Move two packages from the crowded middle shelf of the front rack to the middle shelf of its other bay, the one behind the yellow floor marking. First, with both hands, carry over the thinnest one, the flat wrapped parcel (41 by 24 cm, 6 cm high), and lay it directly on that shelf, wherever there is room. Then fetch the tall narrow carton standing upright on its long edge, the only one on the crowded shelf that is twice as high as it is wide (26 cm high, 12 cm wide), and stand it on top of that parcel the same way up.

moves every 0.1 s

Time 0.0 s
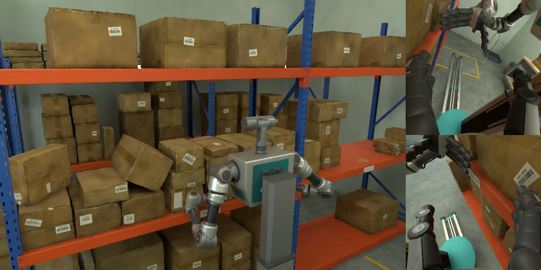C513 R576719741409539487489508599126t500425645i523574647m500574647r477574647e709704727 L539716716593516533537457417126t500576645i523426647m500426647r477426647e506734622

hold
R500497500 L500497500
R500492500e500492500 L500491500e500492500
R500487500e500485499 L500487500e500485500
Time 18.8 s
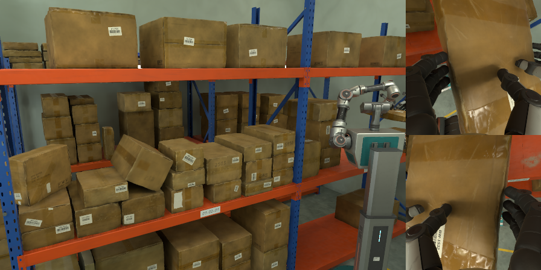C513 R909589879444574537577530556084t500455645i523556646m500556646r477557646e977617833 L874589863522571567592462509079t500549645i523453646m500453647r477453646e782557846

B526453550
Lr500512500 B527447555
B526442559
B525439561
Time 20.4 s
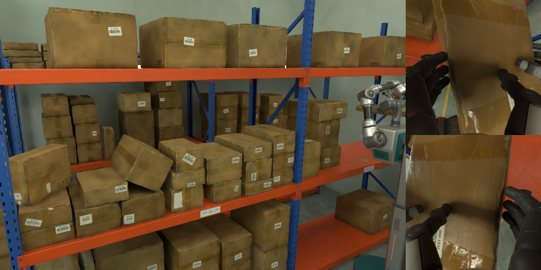C513 R922589946433574505541530586084t500455645i523556646m500556646r477557646e999618942 L900589916487571569576463553079t500549645i523452647m500452646r477452647e828557857

Li500514500
Lr500512499
hold
Lm500513500
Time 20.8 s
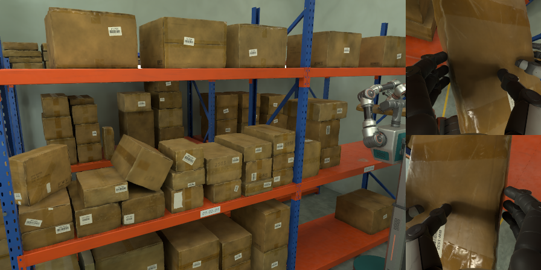C513 R924589947433574505541531586084t500455645i523556646m500556646r477557646e999617942 L902589916487571569577463553079t500549645i523452647m500452646r477453647e828557857

hold
hold
hold
R496504498502500499500 L500502506501502500500
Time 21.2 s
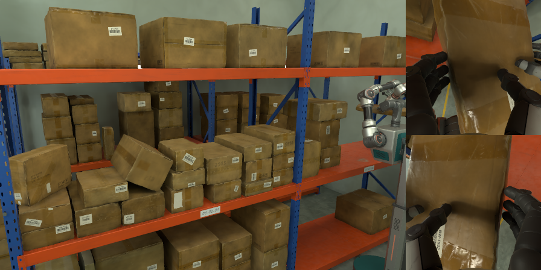C513 R923589946433574506541530586084t500455645i523556646m500556646r477557646e999617942 L900589916487571569576463552079t500549645i523452647m500452647r477452646e828557857

R496510504502501499500 L499508513501503500500
R494517511502502500500 L496514520501504500500
R490522515502503500500 L492519524501505500500
R486528518502504499500 L487525528501506500500
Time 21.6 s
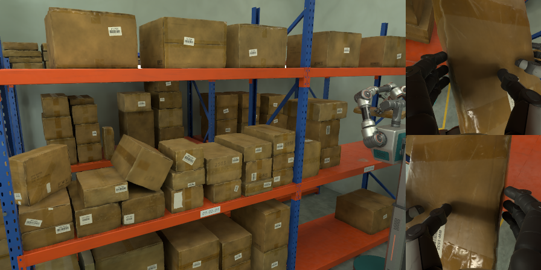C513 R922596952433574508544531584083t500455645i523556646m500556646r477557646e999621941 L898596922489571570579463550079t500549645i523452647m500452647r477452646e823560861

R484532520502504498500 L483530532501506499500
R483534523502505499500 L482533535501507499500i500515499
R482536524502505499500 L482534536501507500500
R482537524502505499500 L482534536501507500500
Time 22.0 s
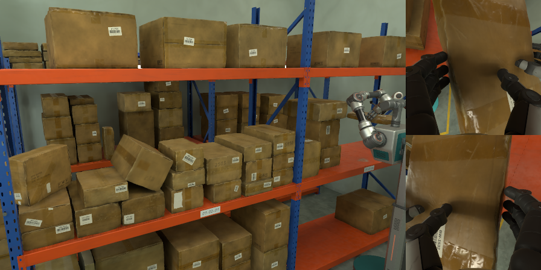C513 R914613965435574514552531580083t500456645i523556646m500556646r477557646e999627940 L888613938496571570583463542079t500549645i523452647m500452647r477452646e813567870

R482537524502505499500 L482534535501507500500r500512500
R479537522502504499500 L481535533501507500500
R477538520502503499500 L479537530501505500500m500513499
R476542517 L480539525501504499500
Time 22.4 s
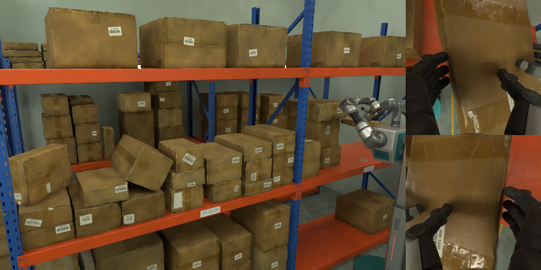C513 R908627975436574518557531576083t500456645i523556646m500556646r477557646e999631940 L880627950500571570585463537079t500549645i523453647m500452647r477453646e803578878

R477545515502500499500 L483542521m500513499
R481547514 L487544520e492519513
R484548514 L490545520
R485548513 L492546519
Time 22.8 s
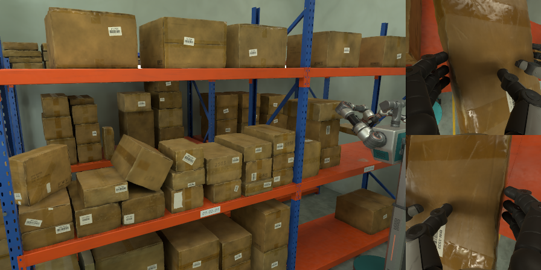C513 R900648983436575519558531576083t500456645i523556646m500556646r477557646e999634941 L872648958502571570585462536079t500549645i523453646m500453646r477453647e797587884

R485548513 L492546519r500511500
R485548514e493503507 L492546520
R485549514e492502508 L492546520i500513500
R486549513502500499500 L493546519
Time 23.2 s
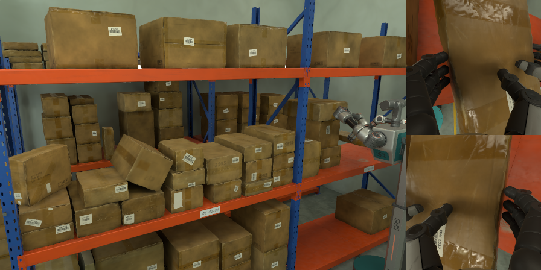C513 R895672992436575519558530575082t500456645i523556646m500556646r477557646e999636943 L866672967502571570585463536079t500549645i523453646m500453646r477453647e796598891

R487548512 L494546518502502500500
R487548512 L494546518m500512500
R487549512 L494546518501502500500e503530512
R488546511 L496544517i500512500e506528511
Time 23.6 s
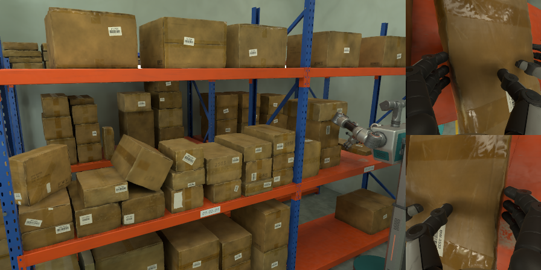C513 R891694999436575520559530575082t500457645i523555646m500556646r477556646e999640948 L862693975502571570586463535079t500549645i523453647m500453647r477453647e796612897

R489542509 L497540515
R491535506 L498533511m500511500
R492528503 L500526508
R493521501 L501519506i500511500
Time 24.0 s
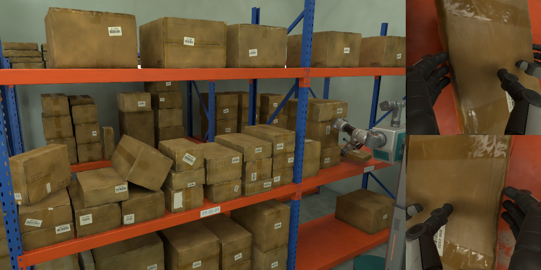C513 R888709999436575520559530575081t500457645i523555646m500556646r477556646e996645953 L859709979502571570586463535078t500549645i523453647m500453647r477453647e797623900

R494518500 L502515505
R494516500 L502514506r500510499
R494516500 L502514506501502500500
R494517499e492502506 L502515505m500510499e505511503
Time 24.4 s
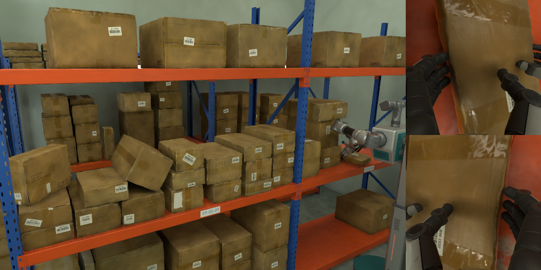C513 R887717999436575520559530575081t500457645i523555646m500555646r477556646e994648954 L858716981502571570586463535078t500549645i523453647m500453647r477453647e798630901

R494517499 L502514504i500510500e506510503
R495515498 L503512502r500509500e506509503
R496512496 L504509502
R496507496 L504504502i500510499
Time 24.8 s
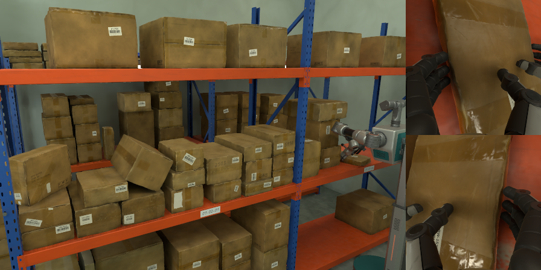C513 R887722999436574520559530575079t500458645i523554646m500555646r477555646e992649956 L858722982502571570586463535078t500549645i523453647m500453646r477453646e799634902

Lm500509500
hold
R495504496501499499500 Lr500507500
Li500509500m500508501
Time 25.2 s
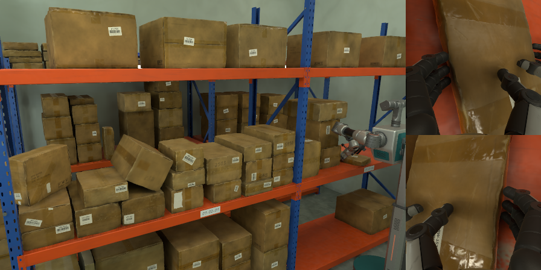C513 R887722999436574521559530575079t500457645i523554646m500554646r477555646e992650956 L858722981502571570586463535078t500549645i523454646m500454646r477454646e800634902

Li500508500m500507501r500506501
R496503497501498499500t500507500m500487501 L503500502t500502500i500506500m500505501r500504501
R500502500500497500500t500498502i500495502m500495502r500495502 L500499499t500507500i500500501m500499501r500497501
R504500503500497501500t500480503i500505503m500504503r500504503 L495498496t500513500i500493501m500492501r500491501
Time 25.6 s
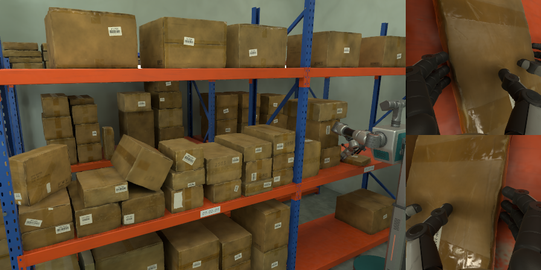C513 R888722999435574519558531575080t500455646i523552647m500553647r477553647e992650955 L858722981503571570586463534082t500553645i523453647m500453647r477453647e799634902

R507495505500497501500t500470501i500520501m500519501r500519501 L492494495t500515500i500485501m500486501r500485501
R508489506499497501500t500475499i500518500m500517500r500517500 L491489494t500512500i500484500m500483500r500483500
R506482504i500513498m500513498r500512498 L494482495t500509499i500487499m500487499r500488499
R504479502t500492497m500506498r500505498 L497477497
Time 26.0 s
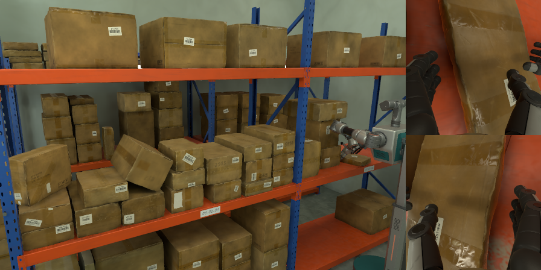C513 R891717999434573516555532577125t500429647i523572647m500571647r477571647e994650954 L855716979503570571586462533113t500566645i523436647m500435647r477435647e795630900

R501478501i500503499m500504499 L501474498
R499478499498499499500r500502500 L505471497500501500500t500501500e500477496
R497472494495498497500 L510464494499502499500
R494463489493496495500 L515457489498503499500
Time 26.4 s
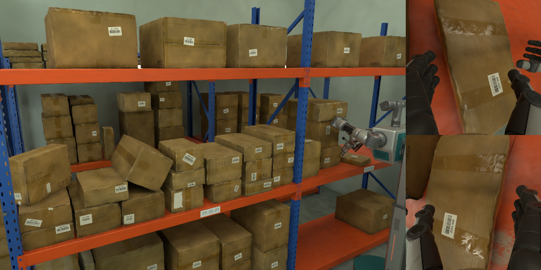C513 R890706999436576512555534576126t500425645i523573647m500574647r477574647e995646954 L858702976505571570587462532116t500568645i523434647m500434647r477434647e794620898

R492456484491496494500 L517454483498504499500
R490453479490496493500e490480508 L517456477499505499500e497468489
R489452476490497493500 L514458473499505499500e494468486
R489453474491498493500 L510461471498504499500e491471484
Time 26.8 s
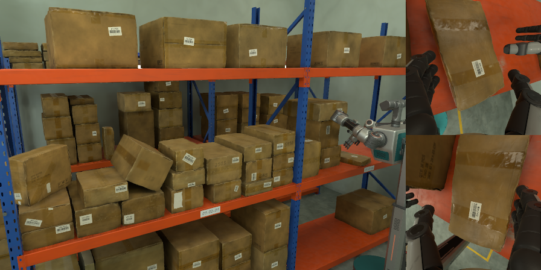C513 R887685998444583498555539574126t500425645i523573647m500574647r477574647e992639956 L865683966511572568588461527116t500568645i523434647m500434647r477434647e792606893

R489455472492499494500 L505463469498504499500e488474482
R488455471493500495500 L501464468498504499500e485474480
R488456469493502496500 L497465465
R487457468494503496500 L495465464499502499500
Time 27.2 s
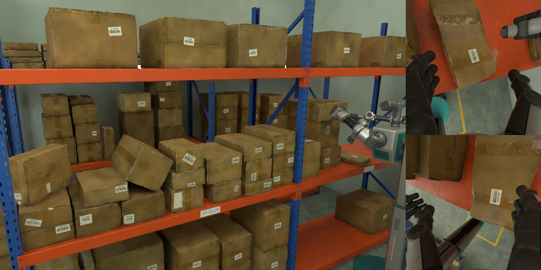C513 R882666984449586491559542568126t500425645i523573647m500574647r477574647e988631958 L865667951515573567589461524116t500568645i523434647m500434647r477434647e786595884

R488458467495503497500 L493466463499502499500
R488459466496504498500 L490467463498502500500
R488460465497505498500e491478501 L489469463
R488461465498506498500 L488470464499501499500
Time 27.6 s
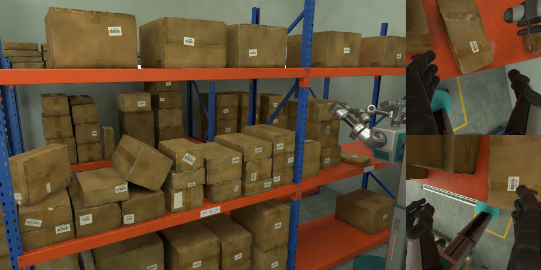C513 R878651971452587490565543563126t500425645i523573647m500574647r477574647e984623959 L862654937516574565589461522116t500568645i523434647m500434647r477434647e778586872

R488461464499507499500 L488470464499501499500e480485467
R488461463499507499500 L487471465e481486467
R489462463500508500500 L487472466499501500500e481490468
R489463463501509500500 L488473467e481493468
